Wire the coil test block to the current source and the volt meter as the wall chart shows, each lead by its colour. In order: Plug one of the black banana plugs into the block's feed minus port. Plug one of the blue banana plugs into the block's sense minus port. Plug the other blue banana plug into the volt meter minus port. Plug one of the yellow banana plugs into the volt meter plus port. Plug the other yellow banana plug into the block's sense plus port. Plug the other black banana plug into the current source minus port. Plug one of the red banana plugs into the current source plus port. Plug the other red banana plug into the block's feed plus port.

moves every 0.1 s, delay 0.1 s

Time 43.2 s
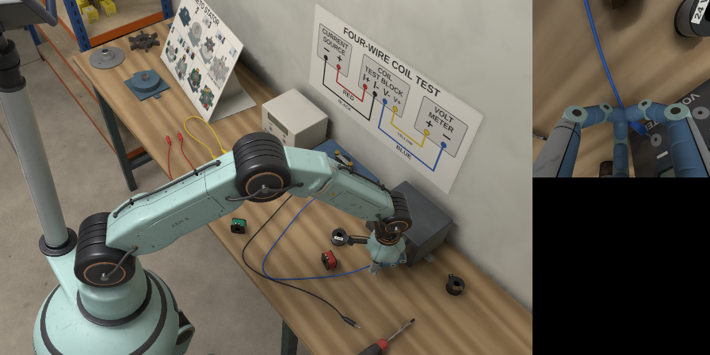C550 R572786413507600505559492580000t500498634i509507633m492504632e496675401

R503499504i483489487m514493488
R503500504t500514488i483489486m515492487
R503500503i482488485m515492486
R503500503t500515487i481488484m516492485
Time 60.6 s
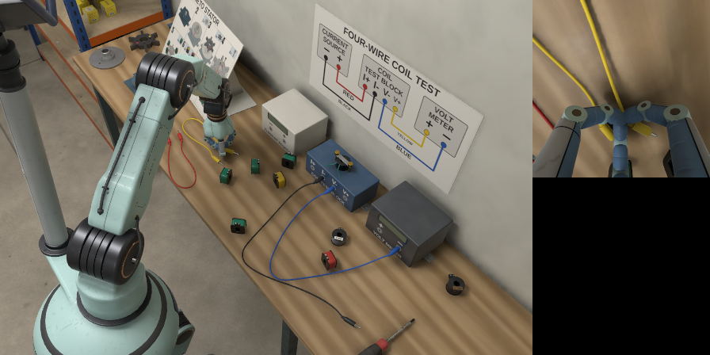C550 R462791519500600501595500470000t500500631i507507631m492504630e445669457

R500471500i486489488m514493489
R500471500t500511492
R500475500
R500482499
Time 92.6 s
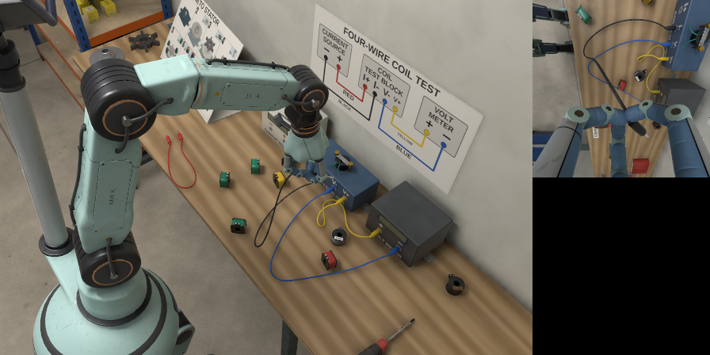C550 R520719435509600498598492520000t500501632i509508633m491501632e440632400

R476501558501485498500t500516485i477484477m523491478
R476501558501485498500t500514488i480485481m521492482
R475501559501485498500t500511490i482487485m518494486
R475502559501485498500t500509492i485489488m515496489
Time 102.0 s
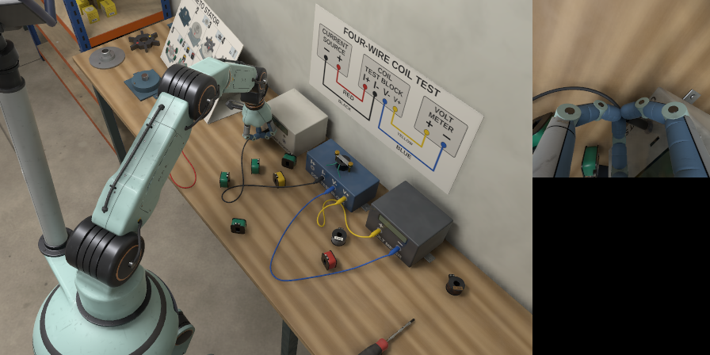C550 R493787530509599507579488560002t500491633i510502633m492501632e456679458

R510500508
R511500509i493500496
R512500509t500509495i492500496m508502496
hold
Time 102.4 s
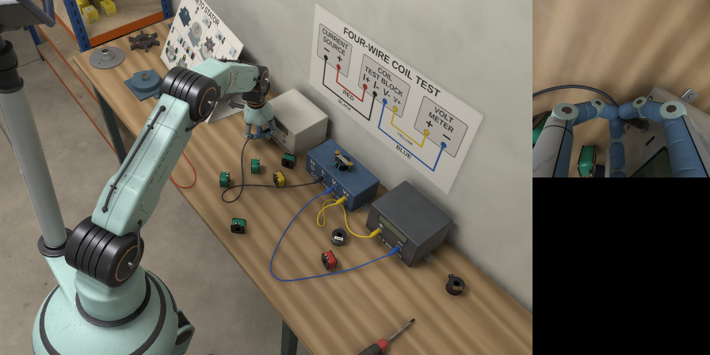C550 R494787531509599507579489560005t500487635i509499632m491498632e457681459

R510499507501501499500t500512494i491501495m509502495
hold
Rt500513493i490501494m511502494
R511500507t500514492i489501493m512501493
R512500509
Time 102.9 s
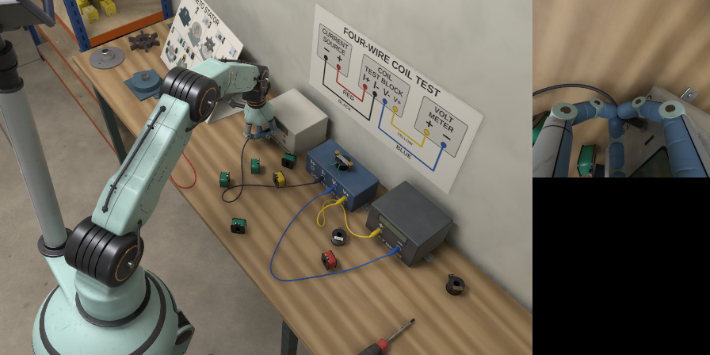C550 R495787531509599506579489560005t500487635i509498632m491497632e457681459

R514499510t500515491i488500492m513501492
R515499510
R515499511t500517490i486500491m514501491
R512501509t500517490m514501491
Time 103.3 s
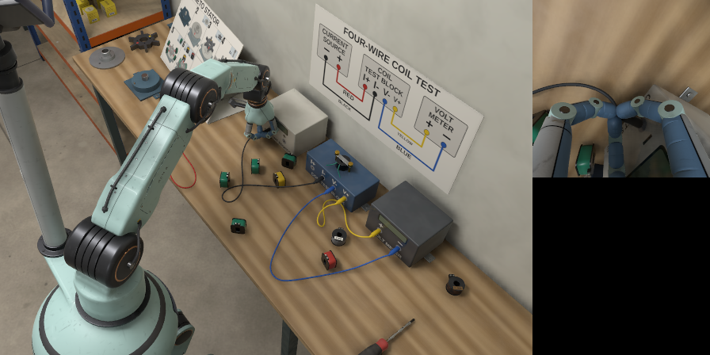C550 R496786531509599507579489560006t500486635i509497632m492496631e457682459

Rt500518489i485500490m515501490
Rt500519489
Ri484500489m516500489
R509500507
R503500502t500520488i483499488m517500488
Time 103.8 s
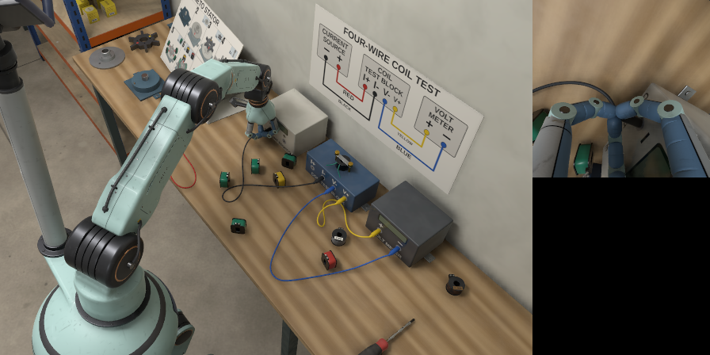C550 R496787531509599506579489560006t500486635i509496631m492495631e457682459

R498500499t500520487i482498487m518499487
R496500497
R497500497i484494487m516495487
Rt500509492i490497492m509498492
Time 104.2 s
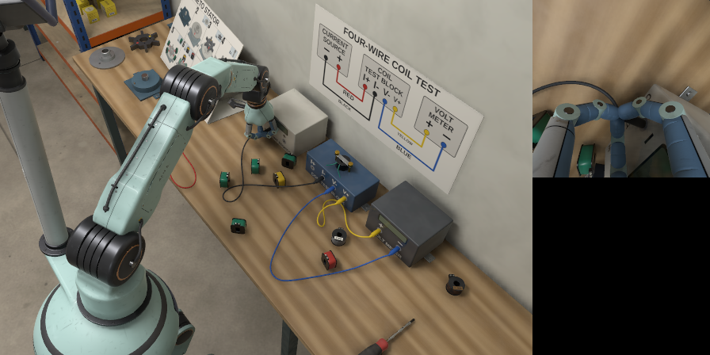C550 R495787530510599507579488560001t500491634i509500632m493499632e456679458

R499500499t500499497i499503498m500503498
Rt500494499i503505501m495506501
Rt500493500i503505501m494507502
Rt500493501i502506501m495507502
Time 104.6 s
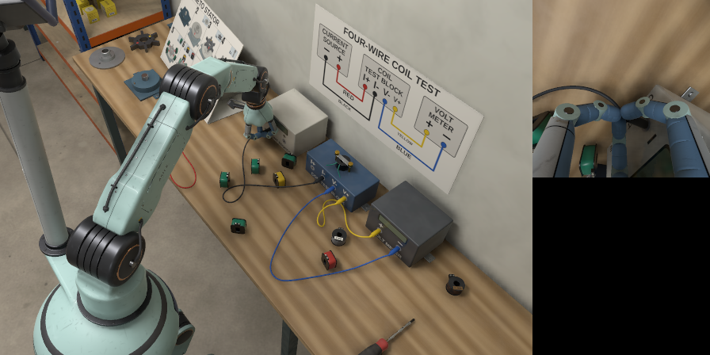C550 R494787530510599507579488560003t500491632i511503632m492502631e456679458

Rm498503501
Ri500501500
R499499500t500497500i501501500m499500499
R498495499i501500500
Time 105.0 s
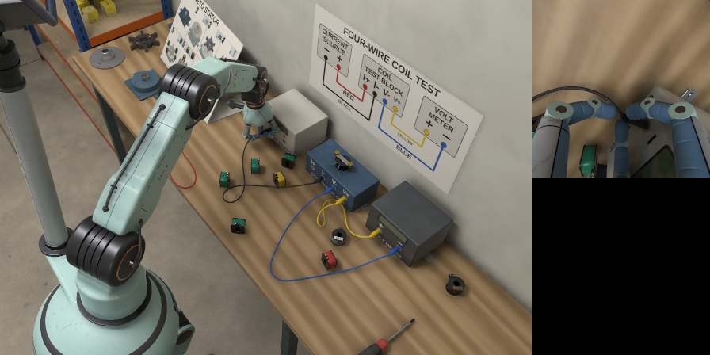C550 R494787530510599507579488560014t500485632i513508632m488508633e456679458

R495488497500499500500m499500500
R489478495500496500500t500501500
R481474495499491500500t500502500
R472476496499483501500
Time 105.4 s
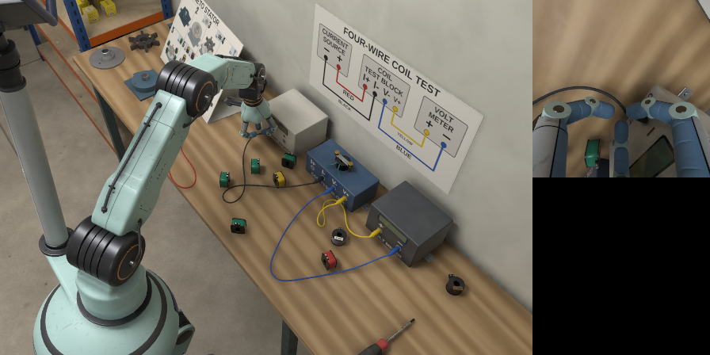C550 R491781529510599508578488562017t500482632i514508633m487508633e454674456

R464482499498475502500t500496500i504502500m496502500
R457490501498467502500
R453496503498463501500m496502500
R450499503497461501500i502501500
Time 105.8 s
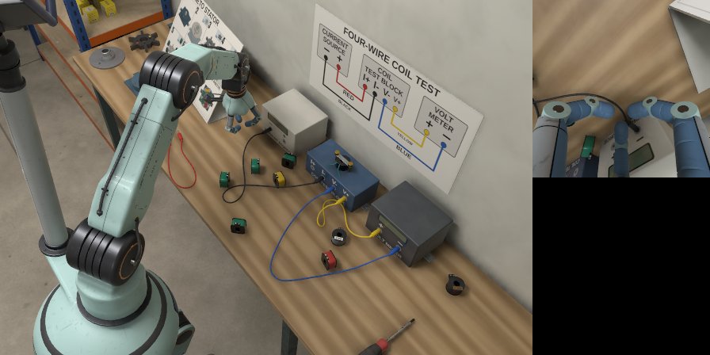C550 R476774528505600508551490585021t500481632i516509632m484509633e448665453

R450500504497460501500
R450501504497459500500
R450500504497460500500
R450500504497460500500
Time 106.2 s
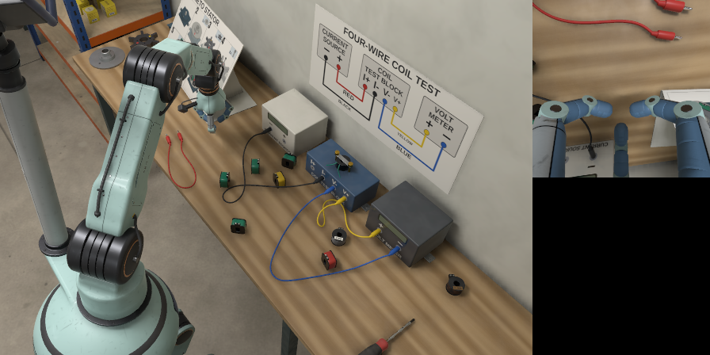C550 R454773530500600506493494600025t500479632i518510633m482510633e439663454

R451500504497461500500
R453500503498463499500
R459500503498467499500
R468501502499474499500
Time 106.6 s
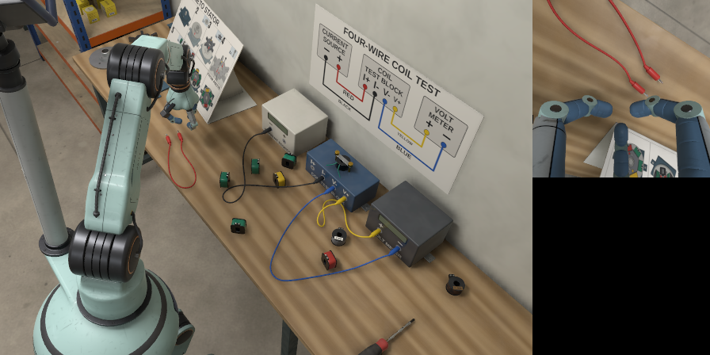C550 R433773531499600502439498580025t500479632i518510633m482510633e430663457

R478502502499483500500
R488504501499491500500
R496505500500496500500
R499504500
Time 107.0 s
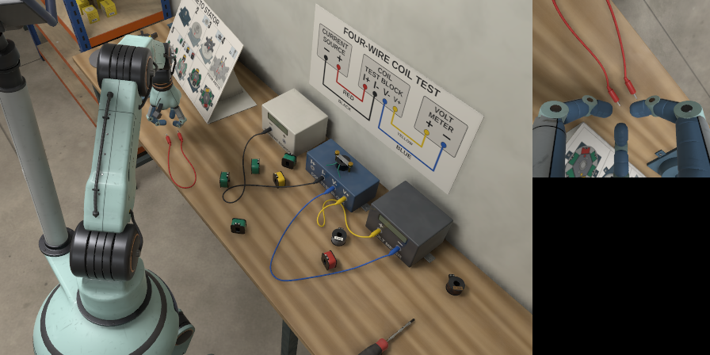C550 R423774532500600499419500559025t500479632i518510633m482510633e425664459

R500501500
hold
hold
R500503495
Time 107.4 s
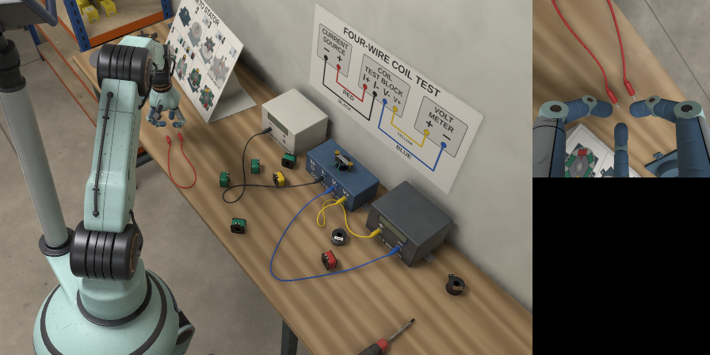C550 R422775532500600500419500558025t500479632i518510633m482510633e425664459

R499507490
R499514488
R499521489
R499527494
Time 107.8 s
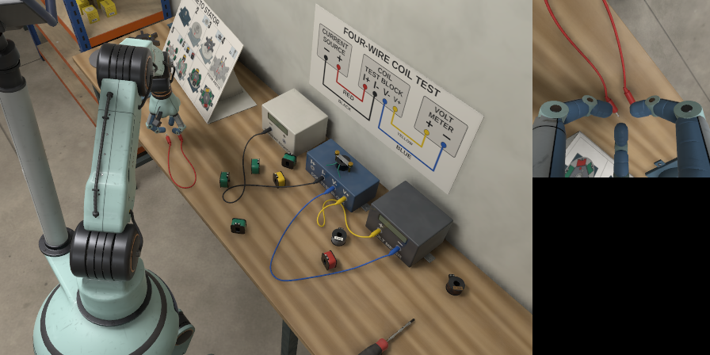C550 R422780528500600500419500558025t500479632i518510633m482510633e425664458

R499530499
R500528500
R500524500
R500516500
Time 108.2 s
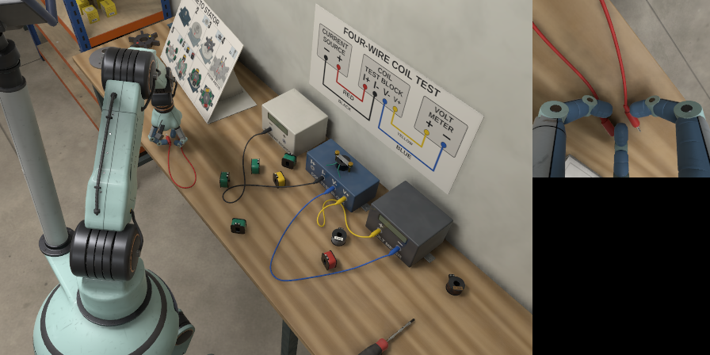C550 R422792527500600500419500558025t500479632i518510633m482510633e425669462

R500509500t500506500i496498500m505497500
R500504500
Ri496498500
Rt500504500i496498500m504498500
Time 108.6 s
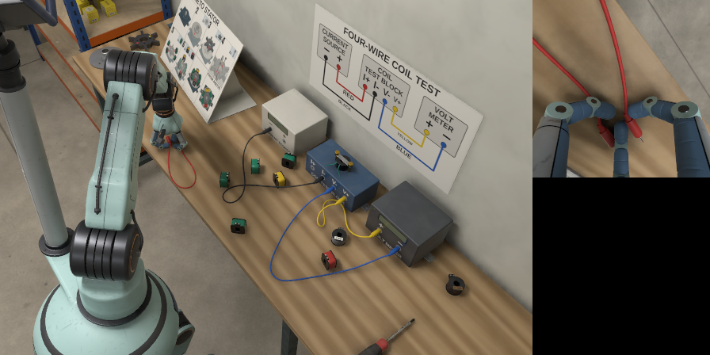C550 R422795527500600500419500558017t500484632i515509632m486508632e425672464

Rt500503500i496498500m504498500
Rt500503500i496498500m504498500
Rt500504500i501500500m499501500
Rt500504500i501501500
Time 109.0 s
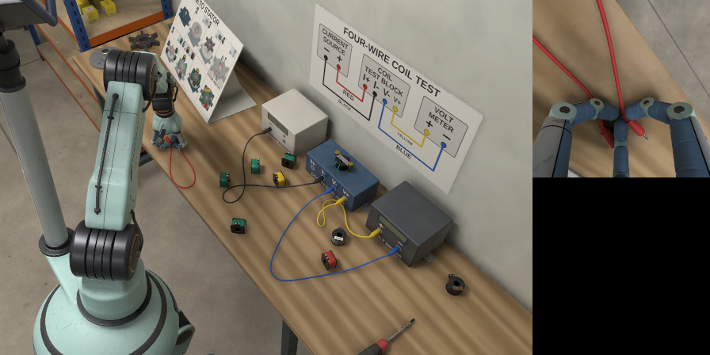C550 R422795527500600500419500558010t500488632i512507633m489506633e425672464

Rt500504500
Rt500504500
Rt500504501
Rt500504501
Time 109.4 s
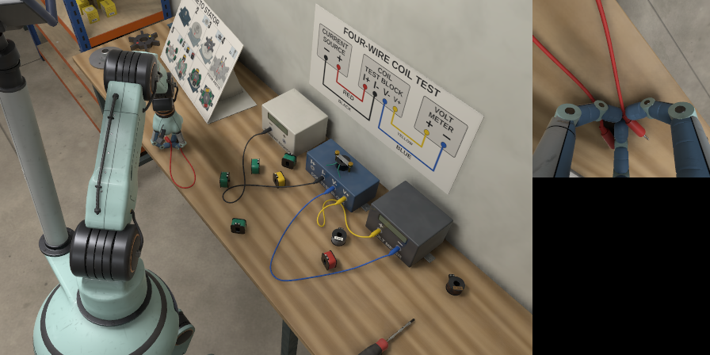C550 R422795527500600500419500558009t500492632i513507632m488507632e425672464

Rt500504497i494496496m506497496
Rt500513489i481488485m519489485
Rt500520480i472483471m528484471
Rt500517484i476485476m522487478
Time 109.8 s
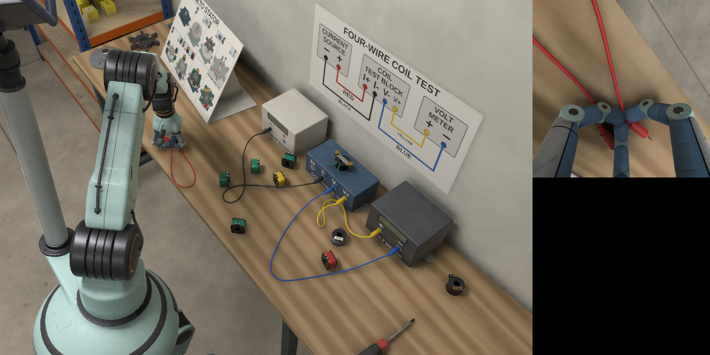C550 R422795527500600500419500558000t500497630i510507631m492505629e425672464

R500499500t500515488i479487481m519489482
R500497500
R500495500
R500490500i479486480m520488481
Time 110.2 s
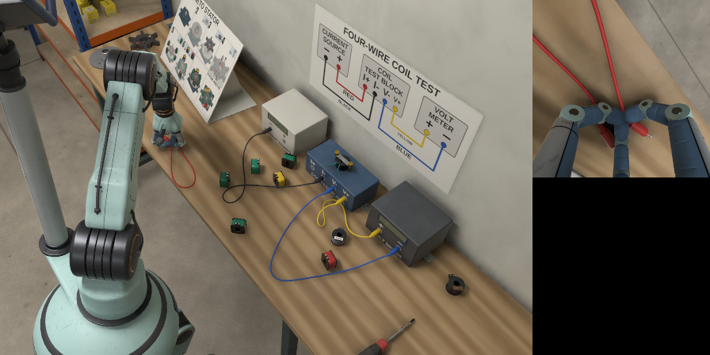C550 R422795527500600500419500558000t500497630i509507631m492505630e425672464

R500485500t500515487
R500479499
R500474499
R500471500t500516487
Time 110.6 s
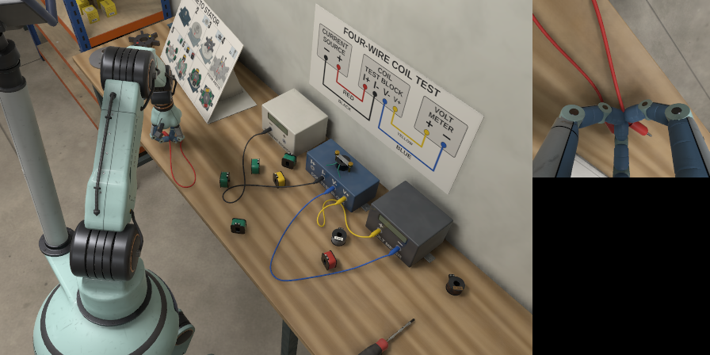C550 R422789527500600500419500558000t500497630i509507631m493504630e425668461

R500471500
R500476500
R500481500i478486479
R500490500
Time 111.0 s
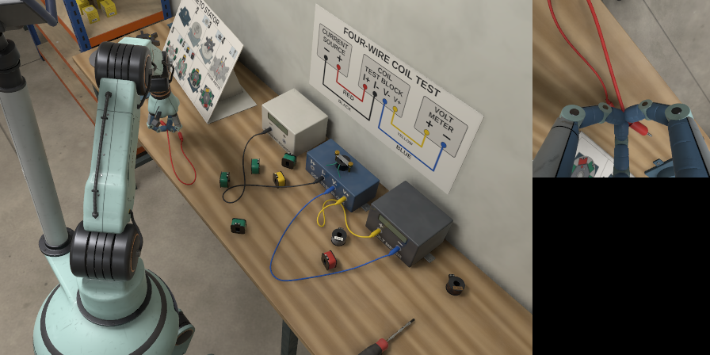C550 R422777527500600500419500558000t500497631i509507631m493505630e425662457

R500497500
hold
hold
R500497500
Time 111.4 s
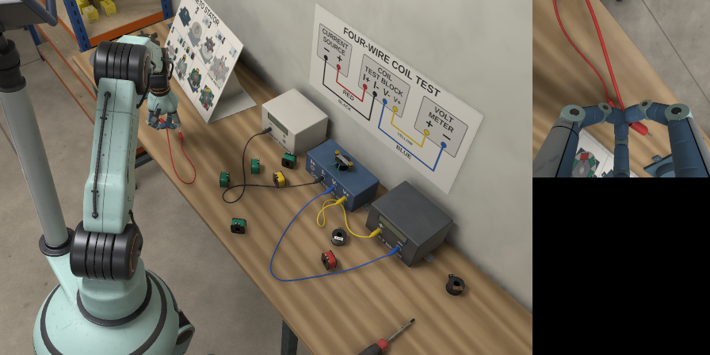C550 R422774527500600500419500558000t500497631i509507631m493505630e425661456

R501495500
R507493499500504500500
R515493497501509501500
R527495494501516501500
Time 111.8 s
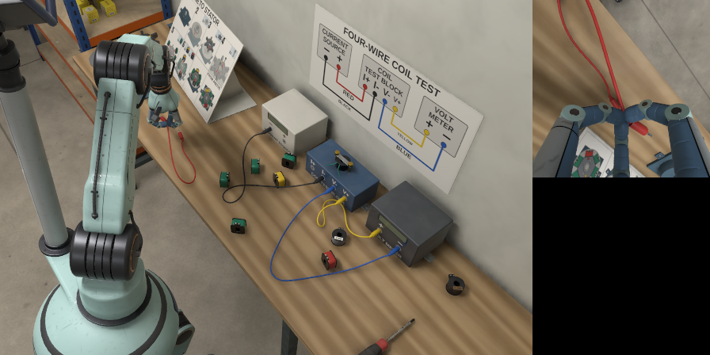C550 R424772526500600500421500562000t500497631i509507631m493505630e425660455

R538498491501524501500
R549500489502530501500
R557501486503535501500
R560500486503538500500t500518484i476484475m523487476
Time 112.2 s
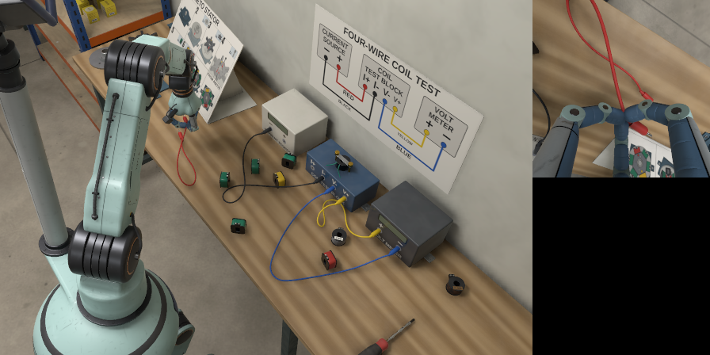C550 R442771522499600503450497587000t500497631i509507631m493505630e433657451

R560500486503538500500t500520481i474483471m525485472
R559500486503537499500t500522478i472482466m527484468
R560501486503538499500i472482467
R559505486502538499500t500520480
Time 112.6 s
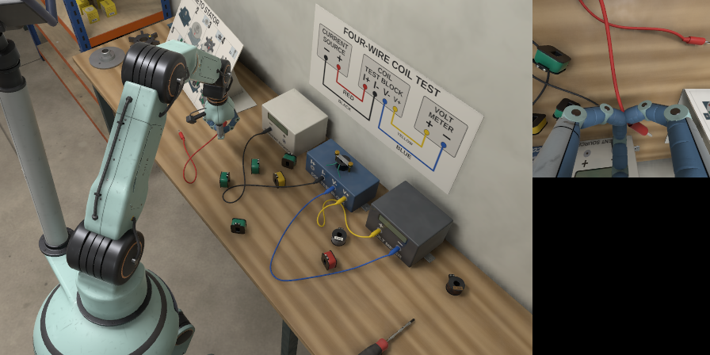C550 R468771516502600508505492600000t500500630i508507631m493501630e443656446

R557510487502536498500
R549519490502530498500m527487468
R540528493501525498500i472481467
R530528498501516498500
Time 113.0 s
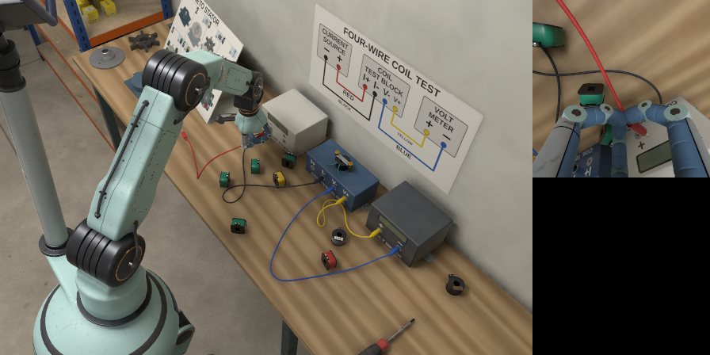C550 R491777511507599508552489585000t500500629i508507631m492501630e453660445

R521524502501509498500t500520480
R513516504t500519481i473482469m527488470
R505508503500501500500t500517485i476484475m525490476
R502503501t500515488i479485479m523492480
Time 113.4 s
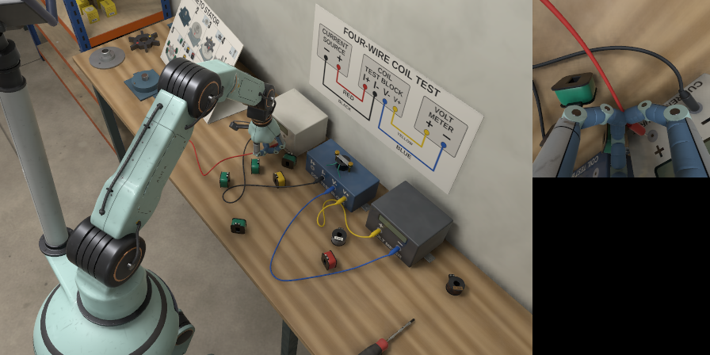C550 R499786512510599508562488578000t500500629i508507631m491500630e459668449

Rt500512491i482487484m519494485
Rt500510493i485489487m516496488
Rm517496487
Rm517495487
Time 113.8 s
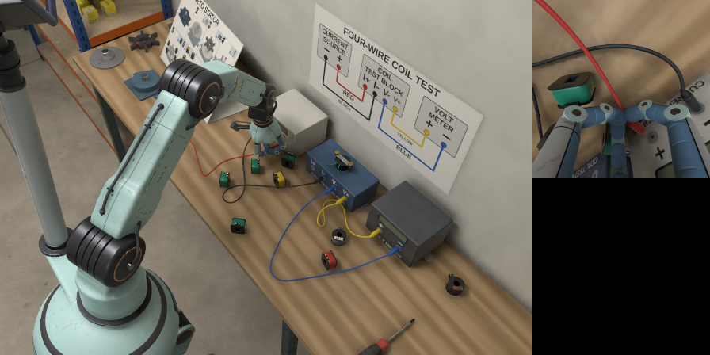C550 R499787512510599508562488577000t500499631i509508633m491501632e459669449

R500500501500499499500i483488485
R500500501501497497500
R501499501502494495500t500511491
R502499502503494495500
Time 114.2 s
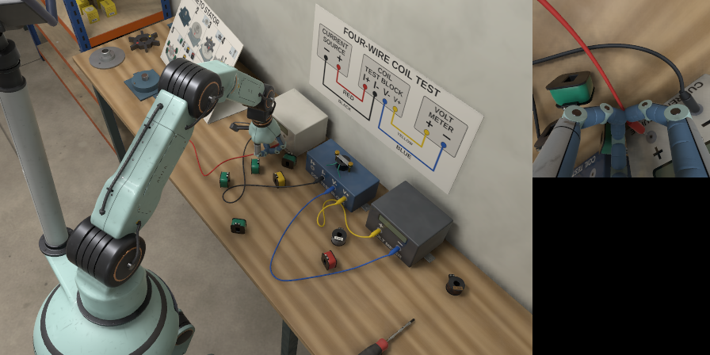C550 R500787512512599508560486579000t500499631i509508633m491501632e459668449

R502499502502495496500
R503501501
R504502502
R504502502
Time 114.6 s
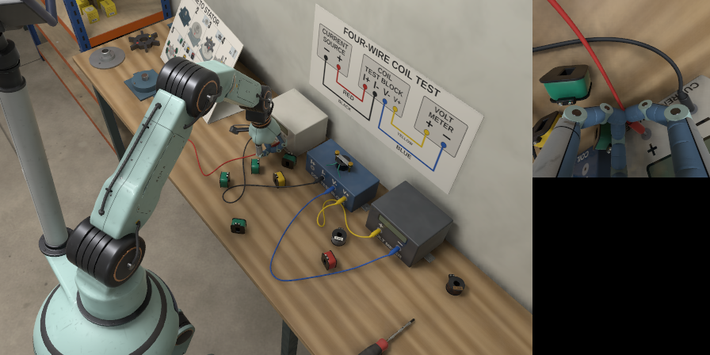C550 R501787513516598512553481582000t500499631i509508633m491501632e458667448

R504501502500501500500
R504500503501508501500
R505499504502515503500t500513489i480486481m520493483
R505499504502518504500t500516486i477485477m523491479
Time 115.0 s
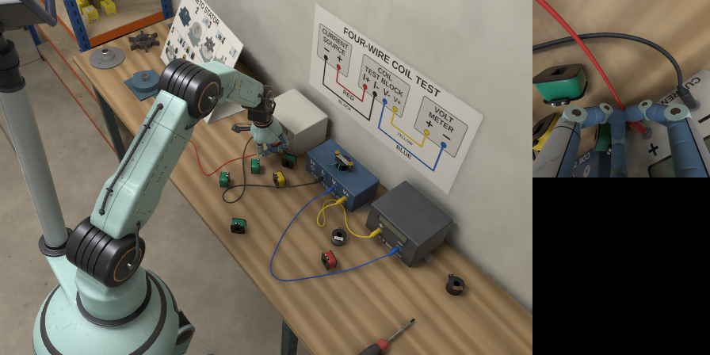C550 R502787514516598511560481578000t500499631i509507633m491501632e459669449

R506500504502517504500t500518484i475483473m526490475
R508500506502511502500t500520481i473482469m528489471
R511499508t500522479i471481465m529488467
R515498510t500523477i471482464m530488465
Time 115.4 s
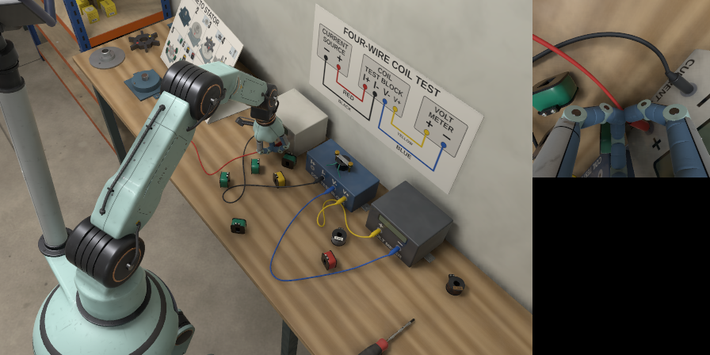C550 R503787515514598511574483565000t500498631i508506632m491500632e460670450

R516498511500501500500
R514499510
hold
Ri471484464
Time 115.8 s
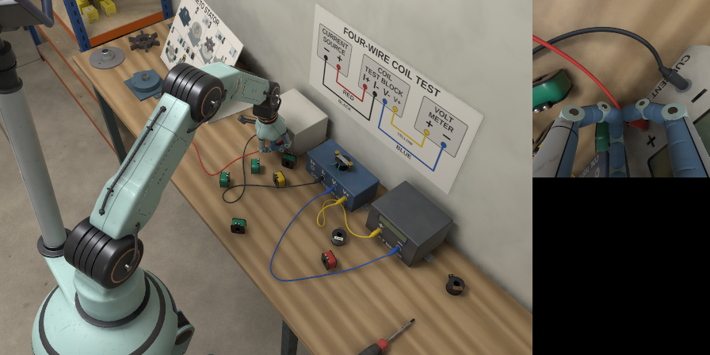C550 R505787516514599510575483564000t500496631i508504632m491498631e461673451

hold
R512499508
R508499505
R503499501
R501499500
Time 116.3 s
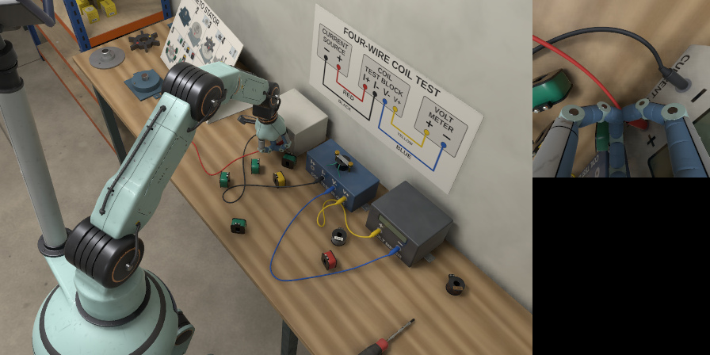C550 R505787516514598510575483564000t500496631i508504632m491498632e461672451

R501499499m529489465
R501499499t500517484i477486474m524492475
Rt500501496i490493491m510500492
Rt500489501i502500499m498507500
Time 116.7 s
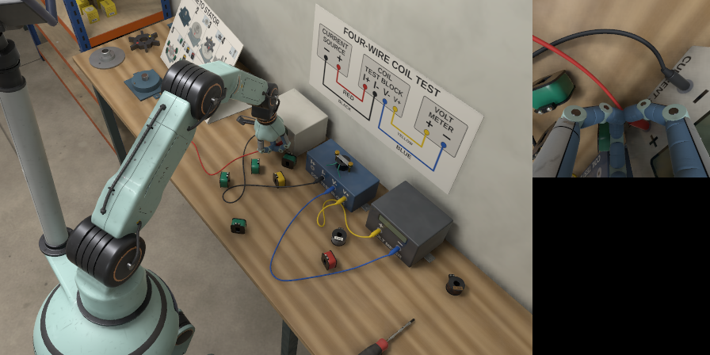C550 R504786515514598511575482564000t500498631i508506632m491498632e460670450

Rt500488501i503502500m497508501
Rt500489501i502503500
Rt500491502i502503501
Rt500497501
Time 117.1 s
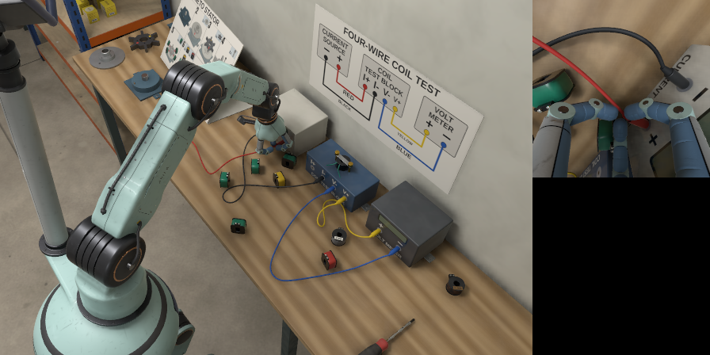C550 R504786515514598511575482564012t500485632i512507632m488506632e460670450

Rm499502500
R499496499t500501500i501500500
R497490498t500501500m499501500
R492481496500497500500
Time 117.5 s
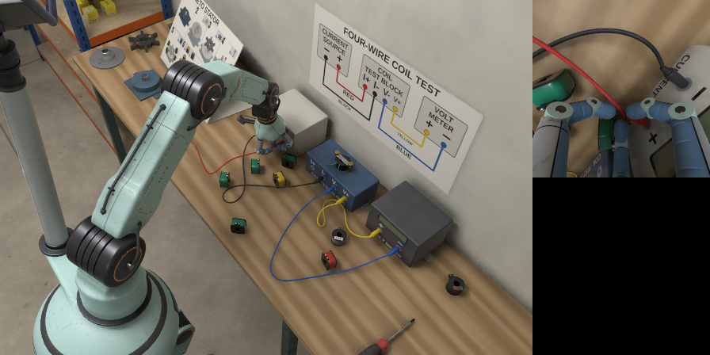C550 R504785515514598511575482564015t500484633i513508633m487507633e460670450

R486475496500493500500
R480475497499485501500
R476480500498478501500t500495500i504503500m495503500
R472488505498470501500
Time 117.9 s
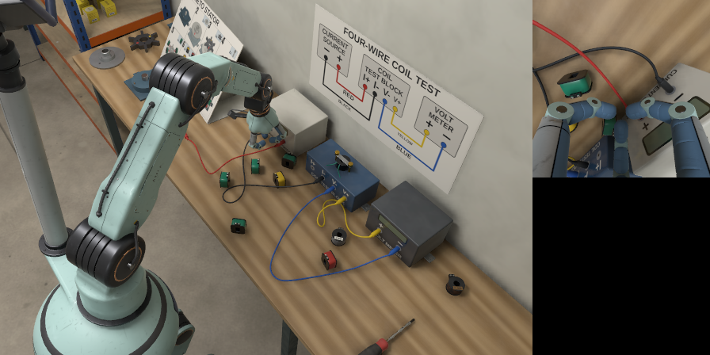C550 R497775514512599512563483575015t500484633i514508633m487508633e456662445

R470496507498464501500
R469500509498461501500i502501500
R468500510498459501500
R468500509497460501500
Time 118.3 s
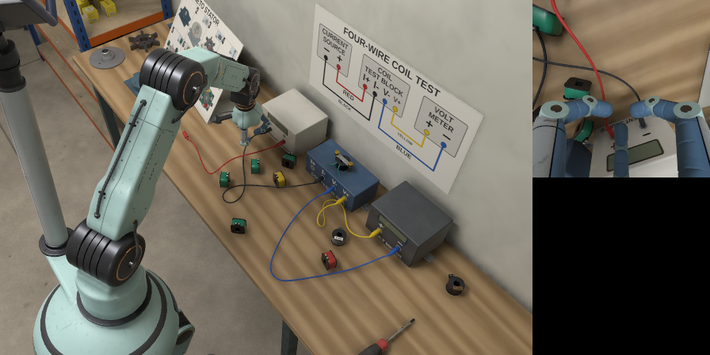C550 R484773517504599514516486598025t500479633i517510633m482510633e452659445

R468500509497459500500
R468500510498460499500
R468500510498460499500
R468500509497460499500
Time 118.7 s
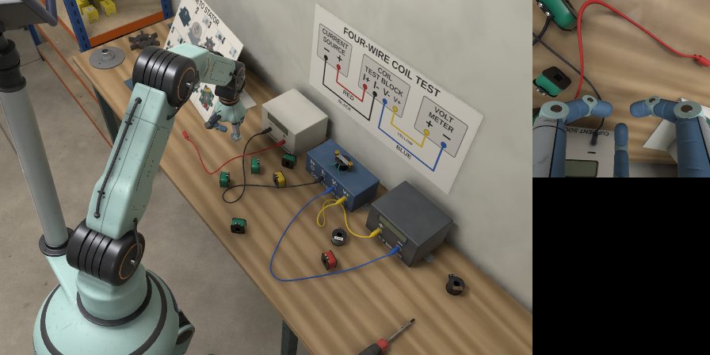C550 R471773521498599510463489592025t500479633i518510633m482510633e448660448

R468500509498460499500
R468500510499460499500
R468501510498460498500
R467501510499460498500
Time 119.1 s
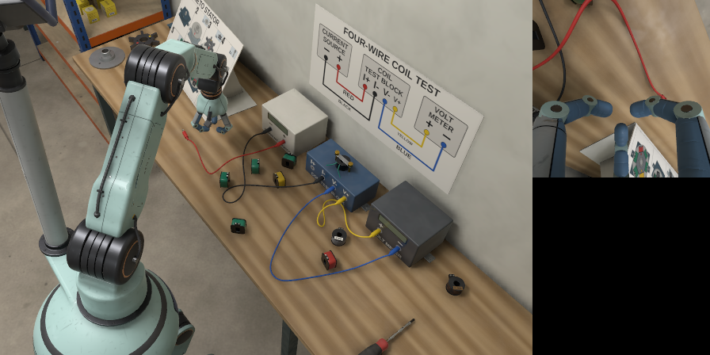C550 R455773525495600504413494549025t500479633i518510633m482510633e442661452

R467500510499460498500
R467500509500459497500
R467500509500460498500
R469500509500462498500
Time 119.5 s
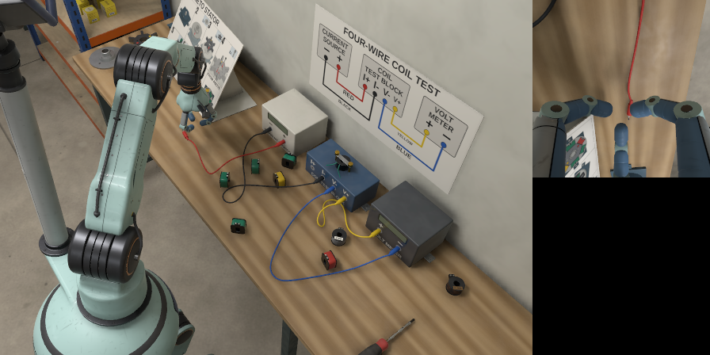C550 R441773529498600500401498490025t500479633i518510633m482510633e435663456

R471500508500465498500
R477500506501472498500
R484501504501480499500
R491504502500488500500
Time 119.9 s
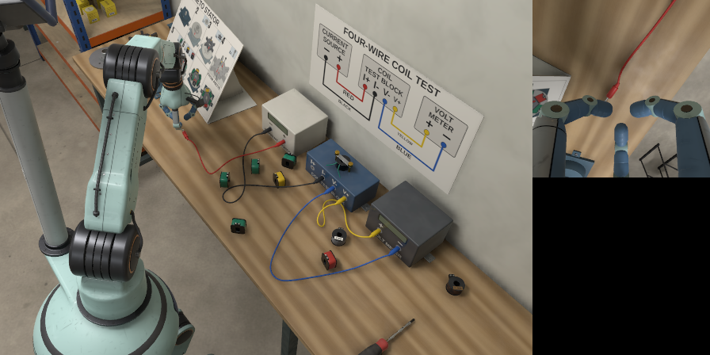C550 R430773532501600500416500445025t500479633i518510633m482510633e428664458

R496506502500495500500
R499504501
hold
hold
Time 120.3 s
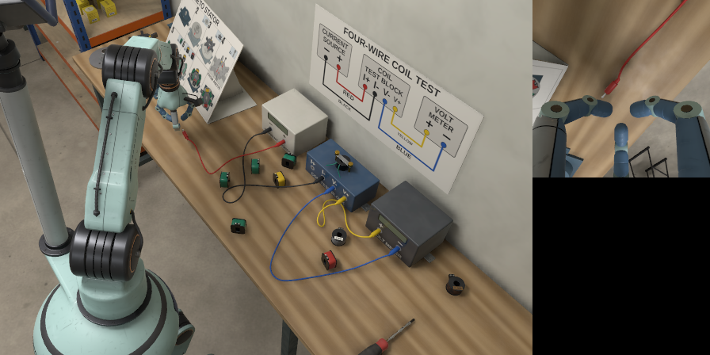C550 R428775533501600500421500439025t500479633i518510633m482510633e427666459

R505503498500499501500
R510508497
R513514497500498500500
R512520497
